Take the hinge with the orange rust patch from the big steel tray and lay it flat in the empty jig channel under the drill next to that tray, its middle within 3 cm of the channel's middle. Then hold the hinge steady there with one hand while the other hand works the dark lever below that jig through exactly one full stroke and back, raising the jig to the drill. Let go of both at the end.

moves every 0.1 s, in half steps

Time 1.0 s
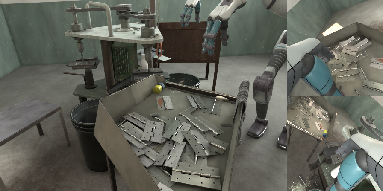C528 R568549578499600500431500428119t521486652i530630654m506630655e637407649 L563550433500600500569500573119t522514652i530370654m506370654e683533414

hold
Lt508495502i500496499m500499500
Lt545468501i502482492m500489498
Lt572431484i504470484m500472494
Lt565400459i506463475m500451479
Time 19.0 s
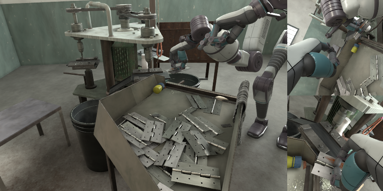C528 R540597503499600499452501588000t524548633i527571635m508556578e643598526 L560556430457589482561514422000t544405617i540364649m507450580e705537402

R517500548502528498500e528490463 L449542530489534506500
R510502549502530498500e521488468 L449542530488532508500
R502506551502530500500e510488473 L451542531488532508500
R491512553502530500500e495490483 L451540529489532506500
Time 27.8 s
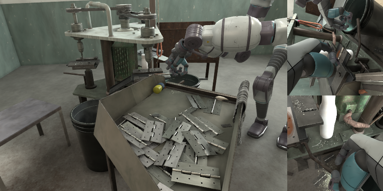C528 R552630557508591459426533558007t524539634i527578635m508555593e667608611 L524598506439579500494495400000t544405617i540364649m507450580e657538445

hold
R500500500t500499501i499501503m500500501
Rt500492509i498512513m500498511 L502500500
Rt500477519i498530520m498514539
Rt501459518i502544515m497551557
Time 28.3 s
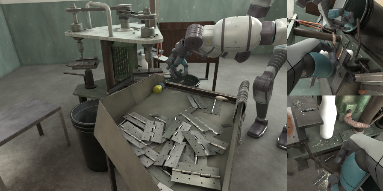C528 R552630557508591459426533558034t525524648i524599653m507558619e667608611 L524598506439579500494495400000t544405617i540364649m507450580e657538445

Rt499461510i504537505m498567548
Rt498472501i505519499m499555522
Rt497485498i503508498m500527503
Rm500516499
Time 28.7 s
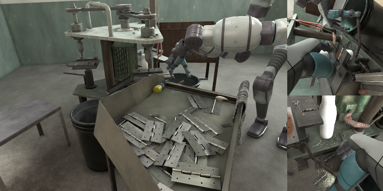C528 R552630557508591459426533558117t522488652i529628654m506621654e667608611 L524598506439579500494495400000t544405617i540364649m507450580e657538445

Rm500510500
hold
R500508500t500503501i500493501m500492500 L498504502
R502526498t500506501i500489501m500488500e508498510 L495512503
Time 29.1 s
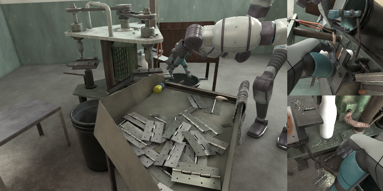C528 R552631557508591459426533558117t522488652i529625654m506625654e668608611 L524599507439579500494495400000t544405617i540364649m507450580e657538445

R503546495t500509501i500487501m500488500e505490534 L495520505500498500500
R504558493t500510500i501489500m500490500e505490534 L495528503500496500500
R502568488t499511500i501490500m500491500e513498509 L494528499
R498576479t499511500i500489500m500489500 L496526499500498500500
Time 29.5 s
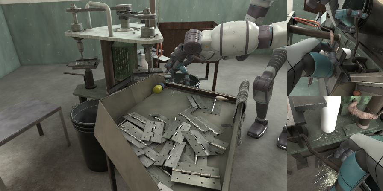C528 R553645555508591459426533558090t521501653i530611654m506611654e669607616 L523605507439579499495495400000t544405617i540364649m507450580e657541448

R496576471t500511500i500489500m500489500 L498520502
R497568473t500511500i500489500m500489500e503506484 L500518500
R500558480t500511500i500489500m500489500e493496513 L500514498
R502546488t500511500i500495500m500495500e488490526 L500512500
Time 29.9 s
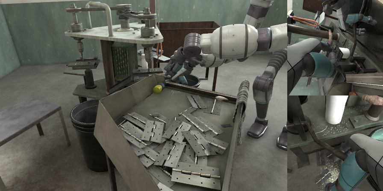C528 R552659549508591459426533558063t521514653i530597655m506598654e669608614 L523608507439579499496496400000t544405617i539363649m507450580e657543450

R505536495t500511500i500495500m500495500 L500510500
R504526499t501500500i500498500m500499500
R502514500t500505500i500493500m500496500
Rt500499500i500498500m500498500 Li503501501
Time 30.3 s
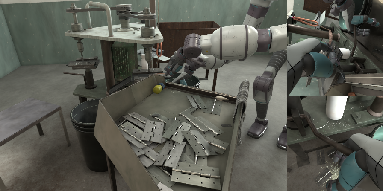C528 R553664549508591459426533558053t522520653i530592655m506594654e669607615 L523608507439579500496497400000t544405617i538363649m507450580e657543450

Rt500501500m500499500
Rt500508499i500497499m500497499
R500502500t500501500i500501500m500499500 Li503501500
Rt500502500i500499500 Li504500500
Ri500503501m500501501
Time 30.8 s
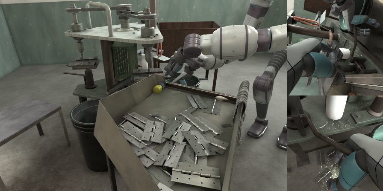C528 R553664549508591459426533558049t521523653i530592655m506593654e669607615 L523608507439579500496497400000t544405617i539364650m507450580e657543450

Rt500499500 Li504501500
Li504500499
R498502500
Li504501500
Li504501500
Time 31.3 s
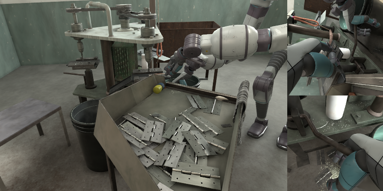C528 R553664549508591459426533558050t521522653i530593655m506593655e669607615 L523608507439579500496497400000t544405617i540363649m507450580e657543450

R500502500
R502510500
R502522500
R502530500
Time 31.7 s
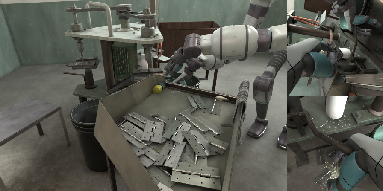C528 R553666549508591459426533559050t521522653i530593655m506593655e669607615 L523608507439579500496497400000t544405617i540363649m507450580e657543450

R502538498 L500506498i504502501
R502542498 L498504498
R500544498 L498504500
R499544496 L500502500
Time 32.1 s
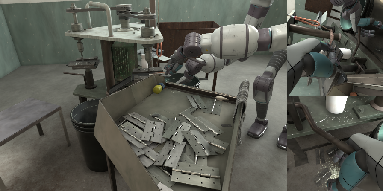C528 R553673550508591459426533559051t521522653i530593655m506593655e670608614 L523607507439579501496498400000t544405617i540364650m507450580e657543450

R497544495 L500502498
R495542497 L498502498
R493538496e491500496 L498502500
R493536496
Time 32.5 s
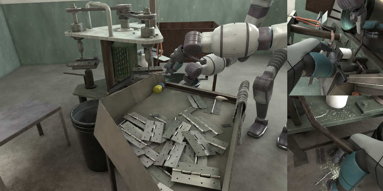C528 R552680549506591459425532559051t521522653i530593655m506593655e670608612 L523605507439579500496498400000t544405617i540363649m507450580e657542449

R493532496t500501501 L500506500i504502501
R493528496
R493522496
R495520497t500502500
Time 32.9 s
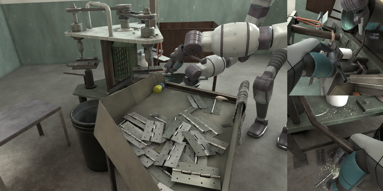C528 R551682549504591459425530559051t521522654i530593655m506593655e669608611 L523605507439579501496498400000t544405617i540364650m507450580e657542449

Li504501500
R496518497
Rt501502499
R498516498
R501508496
R505496497 Li505502500
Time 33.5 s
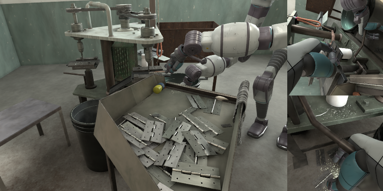C528 R551682549504591459425530559049t522524653i530593655m506593655e670608611 L523605507439579501496498400000t544405617i540364650m507450580e657542449

R507484497 L498516498
R509474498 L498518500
R509468498 L498518500
R509466498t499500501 L500520500
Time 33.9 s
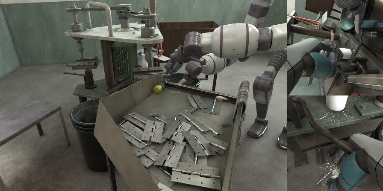C528 R552675549507591459426532559049t522524653i530593655m506593655e670608613 L523606507439579501496498400000t544405617i541363649m507450580e657543450

R507466497 L500520498
R507468497 L500520498i503502500
R505468497t500499500e502498513
R502472498
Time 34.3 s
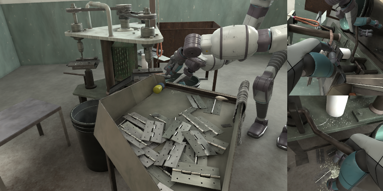C528 R553666549510591459426534558050t521523654i530593655m506593655e668607615 L523608507439579501496498400000t544405617i541364649m507450580e657544450

R502476498 Li503503501
R500476498 Li503504502
R498484498 L500508498496500501500
R498496500
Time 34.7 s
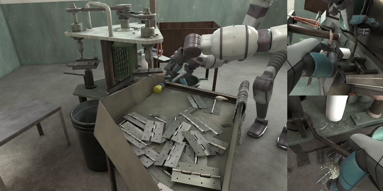C528 R553662549508591459426533558051t521522654i530593655m506593655e669607615 L523608507439579500496498400000t544404617i541364649m507450580e657544450

Li502503501
hold
R498498500m500501500
R499482504t500496500i500504500m500504500 L498498498i502504501
R500462512t500493500i500508500m500508500 L498486498e496480491
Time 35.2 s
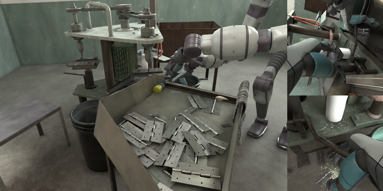C528 R553660549508591459426533559052t521522654i530594655m506594655e669607616 L523608507439579500496497400000t544404617i541365650m507450580e657544450

R500442518t500490500i500510500m500510500 L502468492e498472481
R502428521t500489500i500511500m500511500 L503454484i499499500e501470474
R507418526t500488500i500511500m500511500 L508452461i498497499
R510414531t500488500i500511500m500511500 L510454441
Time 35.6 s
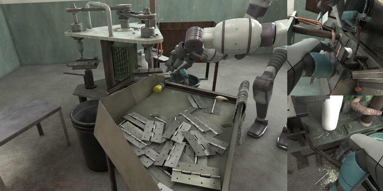C528 R553645554507591459426533559077t521510654i530607655m506607655e668605620 L524600503439579499496496400000t544404617i542366650m507450580e658538444

R519418535t500488500i500511500m500511500 L511456427
R529428537t500488500i500511500m500511500e510484539 L513462429i499499500
R534442535t500489500i500509500m500511500 L511466439e516470460
R530456531500498498500t501490499i500506500m500511500 L508474451e509460465
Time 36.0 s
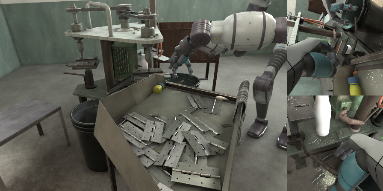C528 R559629562507591459426532559107t521494654i530621655m506621655e670602628 L526591488438579499496496400000t544404617i540364649m507450580e662533435

R522472523t501492498i500507499m500509499 L505482464e507472475
R515482515i500507498 L505488476
R508492510 L502494488
R502496502
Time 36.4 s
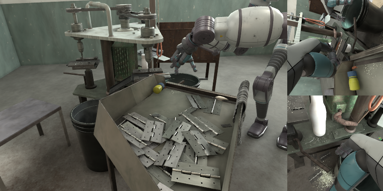C528 R562624566508591459426533558119t522486652i530627654m505630654e673601631 L527587482438579499496496400000t544405617i540364650m507450580e664530431

Ri500503499
hold
hold
hold
hold
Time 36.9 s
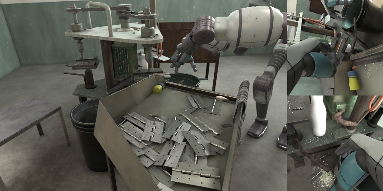C528 R562624566508591459426533558119t522486652i530628654m505630654e672601631 L527588482438579499496496400000t544405617i540364650m507450580e664530431

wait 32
Lt500500501
Lt500509512i498501501m500501507
Lt496532528i495503502m500496534
Lt488578538i492505504m499471563
Lt481593525i492506503m499436564
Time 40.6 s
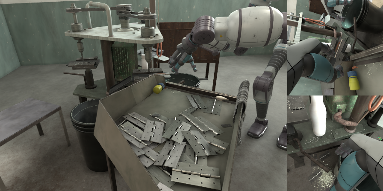C528 R562624566508591459426533558119t522486652i530628654m505630654e672601631 L527588482438579499496496400029t538452653i534367652m507440629e664530431

Lt484571509m499425540
Lt488541496m499446513
Lt494518496m500474501
Lm500491499
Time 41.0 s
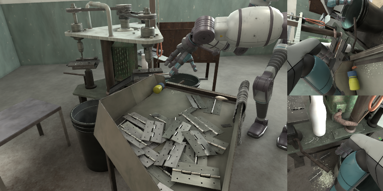C528 R562624566508591459426533558119t522486652i530628654m505630654e672601631 L527588482438579499496496400119t522510653i530370653m506372655e664530431

Lt498505499
Lm500498500
hold
hold
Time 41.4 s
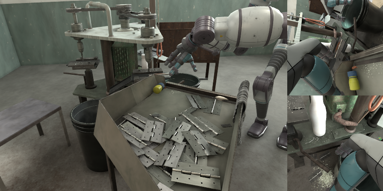C528 R562624566508591459426533558119t522486652i530628654m505630654e672601631 L527588482438579499496496400119t521514652i530370653m506369655e664530431

hold
hold
hold
hold
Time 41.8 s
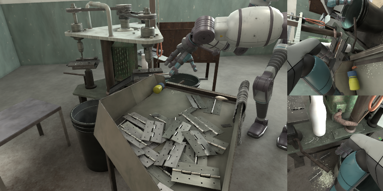C528 R562624566508591459426533558119t522486652i530628654m505630654e672601631 L527588482438579499496496400119t521514652i530370653m506369655e664530431

hold
hold
hold
hold
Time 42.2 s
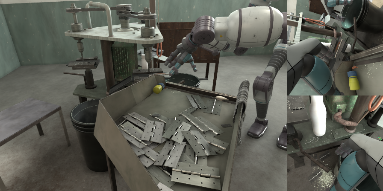C528 R562624566508591459426533558119t522486652i530628654m505630654e672601631 L527588482438579499496496400119t521514652i530370653m506369655e664530431

done
